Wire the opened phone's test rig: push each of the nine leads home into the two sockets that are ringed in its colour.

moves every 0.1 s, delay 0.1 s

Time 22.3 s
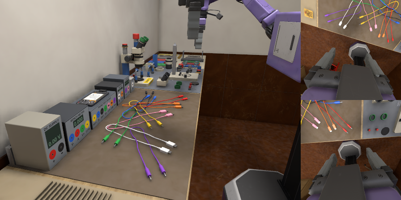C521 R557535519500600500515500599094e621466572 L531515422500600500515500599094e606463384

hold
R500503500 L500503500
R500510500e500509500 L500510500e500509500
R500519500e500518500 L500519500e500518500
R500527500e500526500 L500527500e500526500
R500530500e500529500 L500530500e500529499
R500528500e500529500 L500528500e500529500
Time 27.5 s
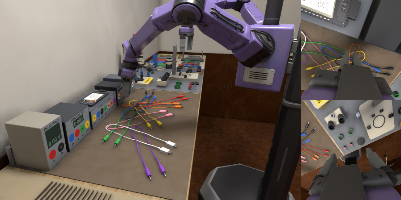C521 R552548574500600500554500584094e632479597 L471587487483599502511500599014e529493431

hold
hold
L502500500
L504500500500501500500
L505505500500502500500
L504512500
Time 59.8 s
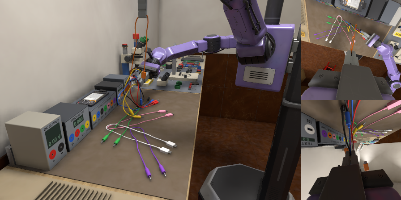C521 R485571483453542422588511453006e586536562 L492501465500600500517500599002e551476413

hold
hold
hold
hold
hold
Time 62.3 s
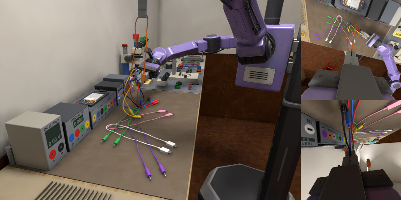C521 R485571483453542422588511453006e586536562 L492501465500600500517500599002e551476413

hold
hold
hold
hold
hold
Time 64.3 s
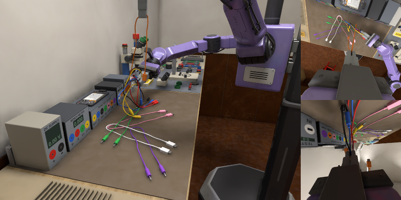C521 R485571483453542422588511453006e586536562 L492501465500600500517500599002e551476413

hold
hold
hold
hold
hold
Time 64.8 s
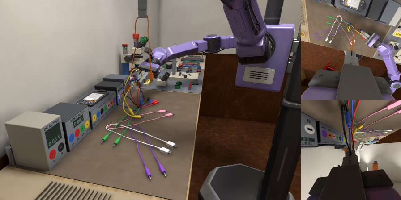C521 R485571483453542422588511453006e586536562 L492501465500600500517500599002e551476413

hold
hold
hold
hold
hold
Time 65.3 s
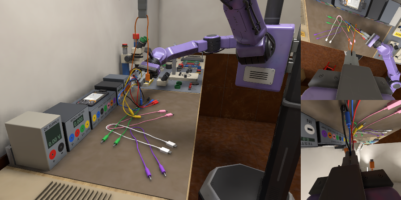C521 R485571483453542422588511453006e586536562 L492501465500600500517500599002e551476413

hold
hold
hold
hold
hold
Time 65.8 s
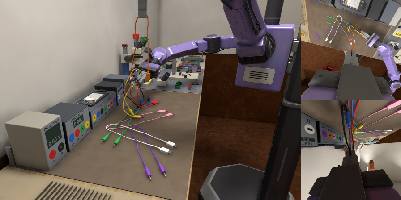C521 R485571483453542422588511453006e586536562 L492501465500600500517500599002e551476413

hold
hold
hold
hold
hold
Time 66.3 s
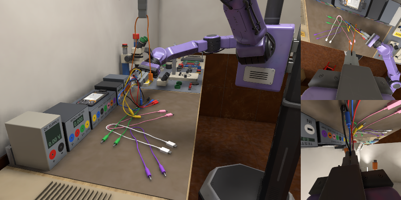C521 R485571483453542422588511453006e586536562 L492501465500600500517500599002e551476413

hold
hold
hold
hold
hold
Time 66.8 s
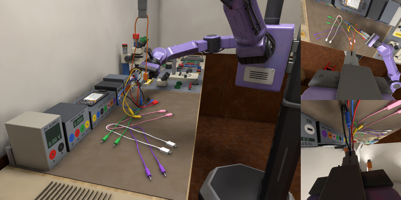C521 R485571483453542422588511453006e586536562 L492501465500600500517500599002e551476413

hold
hold
hold
hold
hold
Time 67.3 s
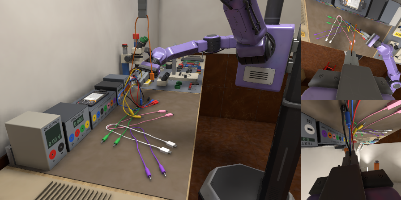C521 R485571483453542422588511453006e586536562 L492501465500600500517500599002e551476413

hold
hold
hold
hold
hold
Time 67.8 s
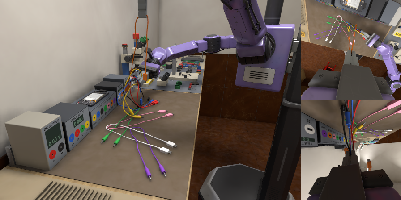C521 R485571483453542422588511453006e586536562 L492501465500600500517500599002e551476413

hold
hold
hold
hold
hold
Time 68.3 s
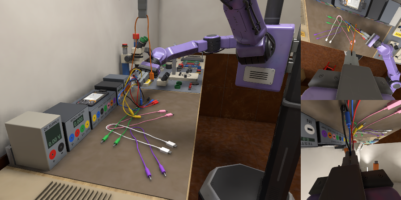C521 R485571483453542422588511453006e586536562 L492501465500600500517500599002e551476413

hold
hold
hold
hold
hold
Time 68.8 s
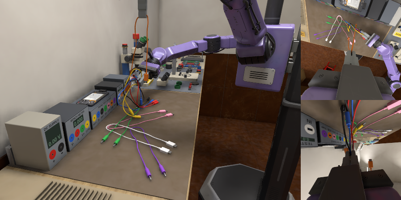C521 R485571483453542422588511453006e586536562 L492501465500600500517500599002e551476413

hold
hold
hold
hold
hold
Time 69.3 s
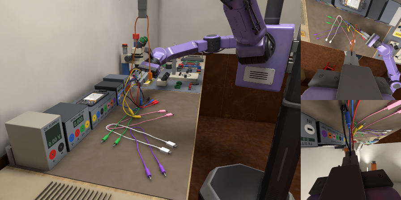C521 R485571483453542422588511453006e586536562 L492501465500600500517500599002e551476413

hold
hold
hold
hold
hold
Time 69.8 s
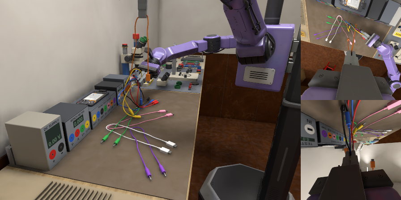C521 R485571483453542422588511453006e586536562 L492501465500600500517500599002e551476413

hold
L499499500
L496498501500500501500
L488496503500500502500
L480494505501500505500
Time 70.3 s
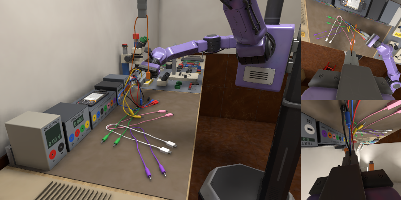C521 R485571483453542422588511453006e586536562 L491500465499600500517500599002e551476413

R500501500499500499500 L470491507501500507500
R500504501499501498500 L464490509501500508500
R500511501498504494500 L463490509501500508500e484503521
R499519502496507491500 L467491508501500508500
R498526502495510487500 L476493506501500506500
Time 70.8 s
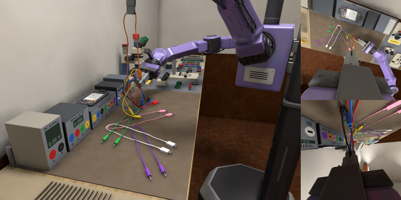C521 R485573483453543423586506450006e586536561 L478497468490600502517500599002e545476421

R498530502494512485500 L484495503501500504500
R498532502494513483500
R498533502494513483500
R498531502494513484500 L500498501500500501500
R498528502494511486500 L500496501
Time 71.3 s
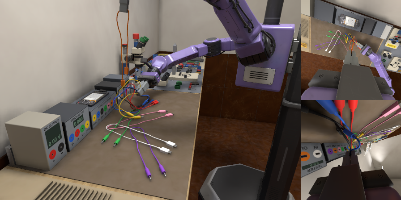C521 R484587484450547428574481436006e586541558 L474496469486599502517500599002e544476423

R498521502496509489500 L500491500
R500514501497505493500 L501486500
R500506501499503496500 L501483500
R500503501500501499520 L501482501
L500485501
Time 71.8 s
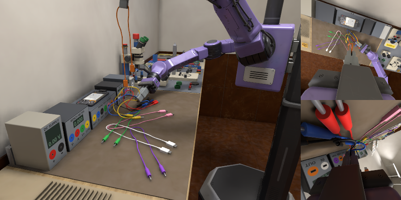C521 R484591484449549429568473432009e586543556 L475491469486599502517500599002e545474427

R500500500500500500500 L500490501
R500500500
R500499500
R502496503 L500499499
R506492508
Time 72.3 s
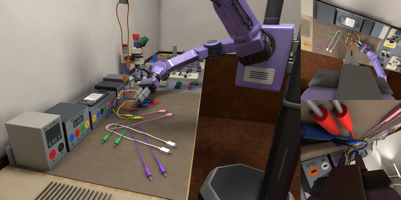C521 R484591484449549429568473432026e586543556 L474488469486599502517500599002e545473429

R512483516
R517475523
R521469529
R522468530
R519473525
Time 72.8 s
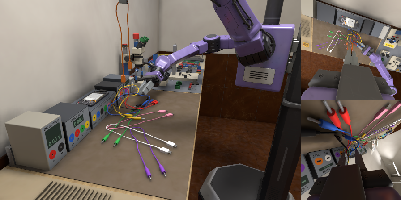C521 R491581494449549430568473432026e589534572 L474488469486599502517500599002e545473429

R514480518
R508488510
hold
hold
hold
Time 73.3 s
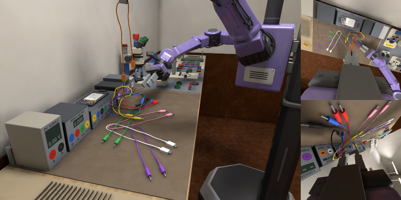C521 R493577498449549429568473432026e591529579 L474488469486599502517500599002e545473429

hold
hold
hold
hold
hold
